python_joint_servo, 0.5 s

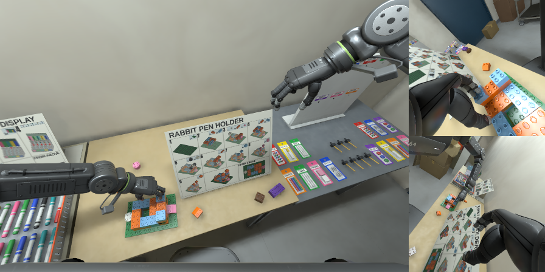R joints 95 65 -78 105 122 -79 -45, 447 -219 422, 0 0 -100, 6 100 0, 51, tips 13 8 105, 20 71 105, 6 71 105, -8 34 55, -18 33 50. L joints 78 67 -124 123 74 -24 -26, 322 192 97, -1 6 -100, -18 98 6, 47, tips 13 -7 105, 20 -67 106, 5 -67 104, -8 -34 55, -18 -33 50. Torso joints 819. Base. Head 0 52. Camera 125 -1 703, 62 0 -78, 0 -100 0
right.servo_j([1.653, 1.140, -1.357, 1.833, 2.137, -1.373, -0.778])
right.gripper.move(0.051)
right.move_thumb(0.013, 0.008, 0.105)
right.move_index(0.020, 0.071, 0.105)
right.move_middle(0.006, 0.071, 0.105)
right.move_ring(-0.008, 0.034, 0.055)
right.move_little(-0.018, 0.033, 0.050)
left.servo_j([1.364, 1.173, -2.171, 2.139, 1.295, -0.426, -0.458])
left.gripper.move(0.047)
left.move_thumb(0.013, -0.007, 0.105)
left.move_index(0.020, -0.067, 0.106)
left.move_middle(0.005, -0.067, 0.104)
left.move_ring(-0.008, -0.034, 0.055)
left.move_little(-0.018, -0.033, 0.050)
torso.move(0.819)
base.move(0.000, 0.000, 0.000)
head.move(0.000, 0.900)

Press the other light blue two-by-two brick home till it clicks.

right.servo_j([1.656, 1.139, -1.355, 1.831, 2.139, -1.377, -0.777])
right.gripper.move(0.052)
right.move_index(0.020, 0.072, 0.105)
right.move_ring(-0.008, 0.034, 0.056)
right.move_little(-0.018, 0.033, 0.049)
left.servo_j([1.375, 1.178, -2.166, 2.151, 1.280, -0.469, -0.432])
left.gripper.move(0.058)
left.move_index(0.020, -0.078, 0.106)
left.move_middle(0.006, -0.077, 0.107)
torso.move(0.818)
head.move(0.003, 0.903)
